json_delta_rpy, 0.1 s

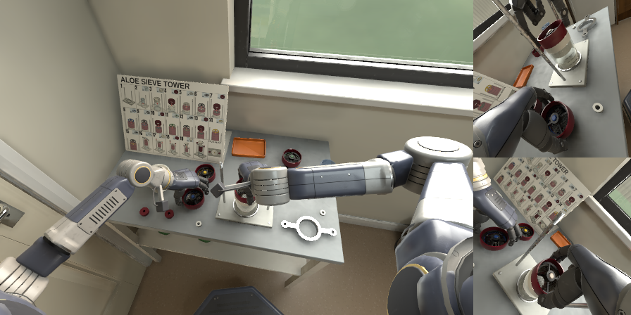R 421 -65 130, 0 1 -100, 100 8 0, 70, tips 15 4 125, 24 90 126, 6 90 125, -10 41 65, -21 39 58. L 463 114 33, 0 0 -100, -42 91 0, 80, tips 15 0 124, 24 -95 125, 6 -95 125, -10 -43 57, -22 -41 51. Base. Head -5 52. Camera 109 -6 683, 62 -6 -79, -9 -100 0

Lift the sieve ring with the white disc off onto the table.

{"right": {"grip": 0.57, "middle": {"middle_x": 0.0, "middle_y": -0.7, "middle_z": 0.9}, "ring": {"ring_x": 0.0, "ring_y": 0.0, "ring_z": -1.6}, "little": {"little_x": 0.0, "little_y": 0.6, "little_z": -1.6}}, "left": {"grip": 0.96}}
